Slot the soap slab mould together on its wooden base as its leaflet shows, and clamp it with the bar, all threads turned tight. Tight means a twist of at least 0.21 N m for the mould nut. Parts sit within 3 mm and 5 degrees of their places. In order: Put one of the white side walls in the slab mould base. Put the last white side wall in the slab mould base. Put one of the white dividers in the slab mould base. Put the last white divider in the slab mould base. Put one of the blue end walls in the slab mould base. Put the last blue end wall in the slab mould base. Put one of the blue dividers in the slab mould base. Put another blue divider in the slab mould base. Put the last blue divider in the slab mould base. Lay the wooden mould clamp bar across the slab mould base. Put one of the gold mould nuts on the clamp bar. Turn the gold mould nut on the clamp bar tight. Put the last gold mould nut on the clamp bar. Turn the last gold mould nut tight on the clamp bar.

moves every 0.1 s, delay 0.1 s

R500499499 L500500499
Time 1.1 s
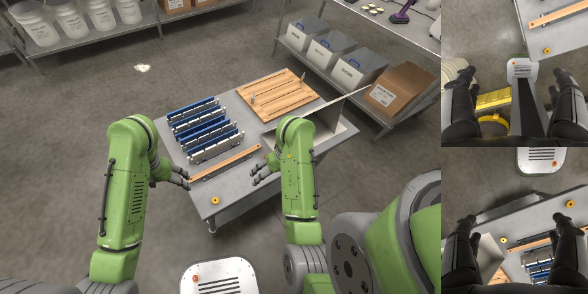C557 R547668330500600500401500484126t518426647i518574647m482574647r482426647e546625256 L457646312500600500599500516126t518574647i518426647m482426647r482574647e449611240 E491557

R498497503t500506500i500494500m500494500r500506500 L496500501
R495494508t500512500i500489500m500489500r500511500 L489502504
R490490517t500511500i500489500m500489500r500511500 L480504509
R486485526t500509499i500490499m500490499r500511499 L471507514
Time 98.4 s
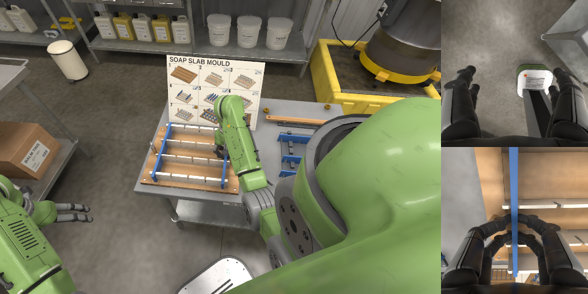C555 R506676366499600500401499511003t519491645i518510645m482510645r482490645e528629294 L383659289500600500584500554126t518574647i518426647m482426647r482574647e433617235 E467555

Rt500499500i500501500m500501500r500499500
Rt500499499i500501499m500501499r500499499
Rt500499499
hold
Ri500501500m500501500
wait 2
R501492498
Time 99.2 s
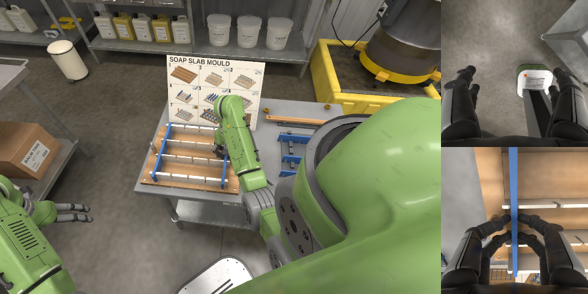C555 R506676366499600499401499511010t519487645i518513645m482513645r482487645e528629294 L383659289500600500584500554126t518574647i518426647m482426647r482574647e434617235 E467555

R501484498500499500500
R501476498500494500500
R503471499500489500500t500499501r500499501
R514474502500485500500t500498501i500501501m500502501r500498501
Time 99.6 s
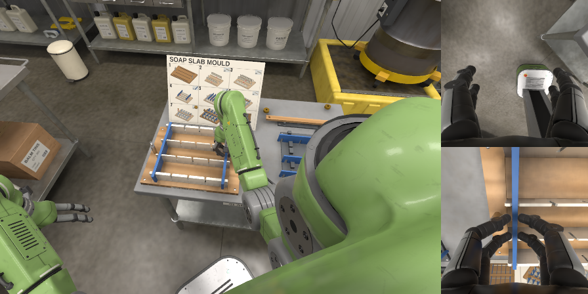C555 R507668366499600500400499505010t519487645i518513645m482513646r482487645e528625294 L383659289500600500584500554126t518574647i518426647m482426647r482574647e434617235 E467555

R526480506500483500500i500502501
R534488508500482500500
R537494508500482500500t500499500
R538498508500482499500m500501500r500499500
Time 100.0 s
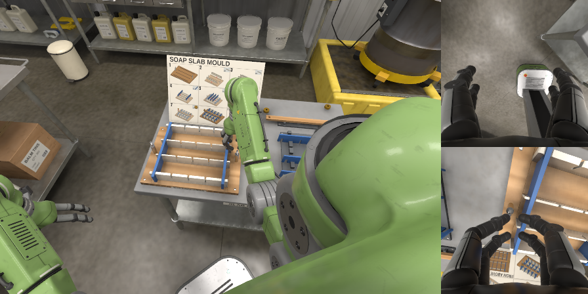C555 R518661368498600500402498479013t519486646i518515646m482515646r482486646e531620296 L383659289500600500584500554126t518574647i518426647m482426647r482574647e434617235 E467555

R537499508500481499500
R537499508500481499500
R537500508501482499500
R538499508501482500500
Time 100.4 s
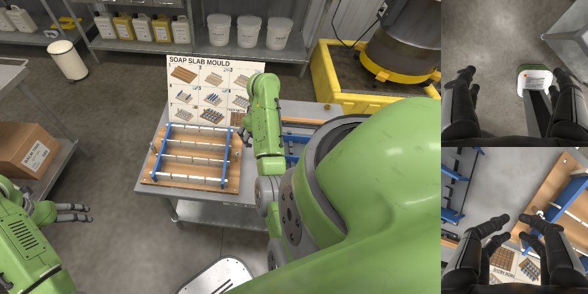C555 R532661372499600499410498456014t519485646i518515646m482515646r482485646e534618298 L383659289500600500584500554126t518574647i518426647m482426647r482574647e433617235 E467555

R537499508500482500500
R537499508501482499500
R537499508501482499500
R537499508501482499500
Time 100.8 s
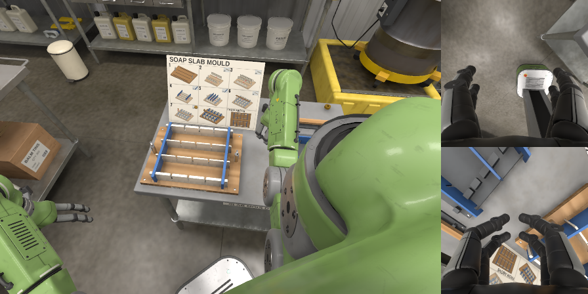C555 R551661376499600499428499430014t519485646i518515646m482515646r482485646e540614303 L383659289500600500584500554126t518574647i518426647m482426647r482574647e433617235 E467555

R537499508501482499500
R537499507501482499500
R537499507501481500500
R538499508501481499500
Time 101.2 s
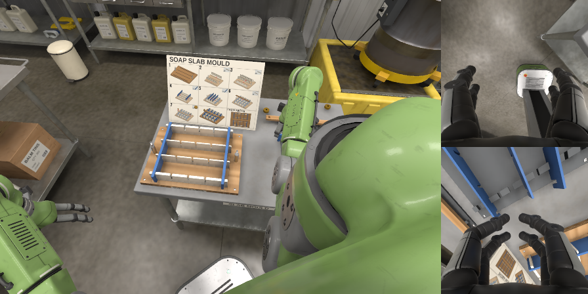C555 R565661380499600500447499415014t519485646i518515646m482515646r482485646e545612307 L383659289500600500584500554126t518574647i518426647m482426647r482574647e433617235 E467555

R537499508501482499500
R537499508501482499500
R537500508501483499500
R536504507501487499500
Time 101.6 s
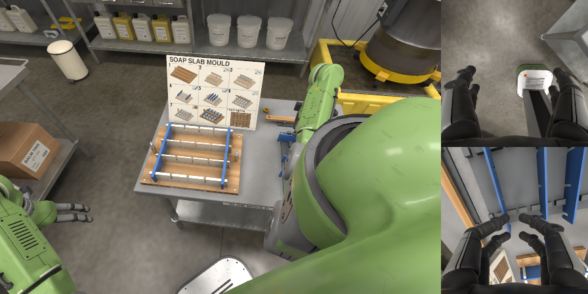C555 R582661383499600500473500404014t519485646i518515646m482515646r482485646e553608313 L383659289500600500584500554126t518574647i518426647m482426647r482574647e433617235 E467555

R534508507501491500500
R527512505501495500500
R518514503
R509513501
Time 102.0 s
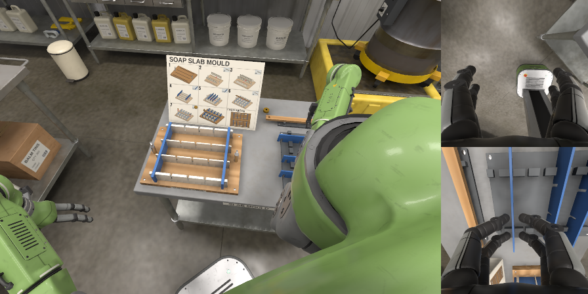C555 R596665387499600500488500401014t519485646i518515646m482515646r482485646e561605319 L383659289500600500584500554126t518574647i518426647m482426647r482574647e433617235 E467555

R502509500
R500505499
R500504499
hold
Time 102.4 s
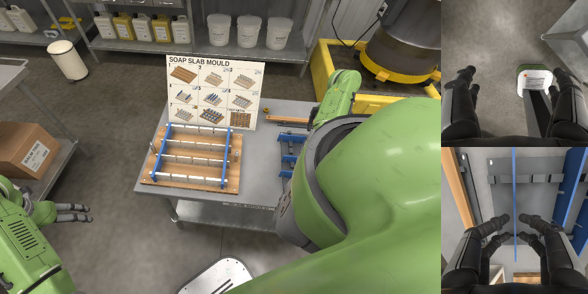C555 R599670387499600500488500401014t519485646i518515646m482515646r482485646e562606319 L383659289500600500584500554126t518574647i518426647m482426647r482574647e433617235 E467555

hold
hold
R499499498
hold
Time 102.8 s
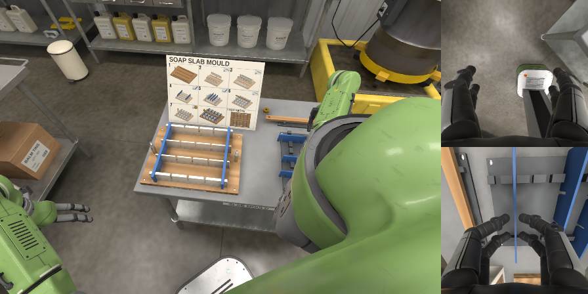C555 R599671388500600500488500401014t519485646i518515646m482515646r482485646e562606319 L383659289500600500584500554126t518574647i518426647m482426647r482574647e433617235 E467555

hold
R500503499
R500509498
R500513498
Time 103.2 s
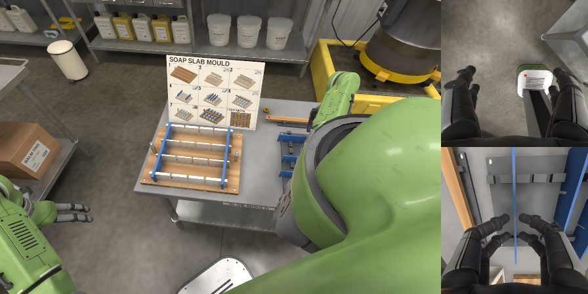C555 R599672388500600500488500401014t519485646i518515646m482515646r482485646e562607319 L383659289500600500584500554126t518574647i518426647m482426647r482574647e433617235 E467555

R500514498e500502501
R499512499500500499500
R499509499
hold
